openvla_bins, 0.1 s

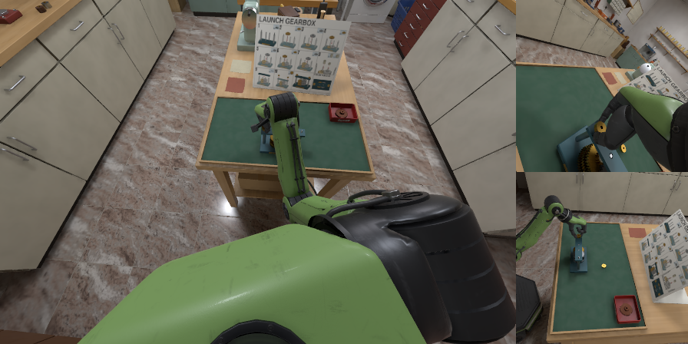R 26 -172 661, 11 38 92, -40 -83 39, 8, tips 15 31 124, 16 64 125, 6 43 70, -10 40 62. Base. Camera 639, 0 -45 -89

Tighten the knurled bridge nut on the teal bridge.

128 128 128 125 122 168 0 128 128 128 128 128 128 128 128 127 128 128 127 128 128 128
